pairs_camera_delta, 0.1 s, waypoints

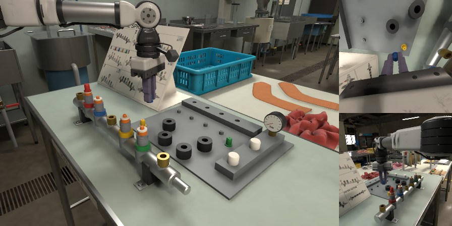R -59 -49 673, -1 90 44, -44 39 -81, 14. Base. Camera 351, 1 -89 -45

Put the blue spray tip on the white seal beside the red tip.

position x=-88 y=-21 z=-54 rotation rx=-0.3 ry=-0.3 rz=+0.3 grip=-5 | base forward=+0 left=+0 turn_left=+0.0
